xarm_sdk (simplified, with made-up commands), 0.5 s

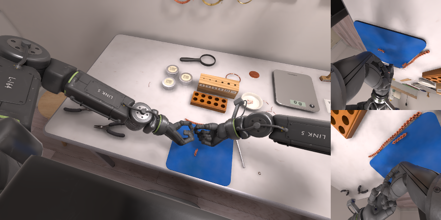R 383 -2 820, -11 99 -9, -3 -9 -100, 0, tips 15 35 90, 16 43 92, 6 38 53, -9 36 47, -18 35 43. L 385 -5 825, 63 -77 -10, 61 41 68, 0, tips 14 -33 90, 16 -44 91, 6 -37 62, -8 -33 55, -18 -33 50. Camera 121 20 1324, 52 15 -84, 28 -96 0
right.set_servo_cartesian([383.2, -2.0, 820.3, -95.0, 2.4, 6.0])
right.set_gripper_position(0)
right.move_thumb(14.6, 34.6, 90.2)
right.move_index(15.9, 43.5, 91.7)
right.move_middle(5.6, 37.5, 52.7)
right.move_ring(-8.9, 35.9, 47.2)
right.move_little(-18.1, 34.9, 43.1)
left.set_servo_cartesian([385.0, -4.7, 824.5, 98.7, 46.3, 45.8])
left.set_gripper_position(0)
left.move_thumb(14.3, -33.2, 90.2)
left.move_index(15.9, -44.4, 91.3)
left.move_middle(5.6, -37.0, 62.0)
left.move_ring(-8.0, -33.5, 55.4)
left.move_little(-17.9, -33.0, 49.8)

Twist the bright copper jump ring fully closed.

right.set_servo_cartesian([383.2, -1.8, 820.3, -95.0, 2.4, 6.0])
right.move_thumb(16.6, 43.7, 86.1)
right.move_index(17.9, 33.5, 84.7)
right.move_ring(-8.6, 35.7, 47.3)
right.move_little(-17.8, 34.9, 43.1)
left.set_servo_cartesian([385.1, -4.9, 824.1, 98.7, 46.2, 45.8])
left.move_thumb(14.5, -38.1, 87.9)
left.move_index(16.4, -40.2, 89.1)
left.move_middle(5.6, -37.1, 56.8)
left.move_ring(-8.0, -33.5, 51.2)
left.move_little(-17.0, -33.0, 46.3)
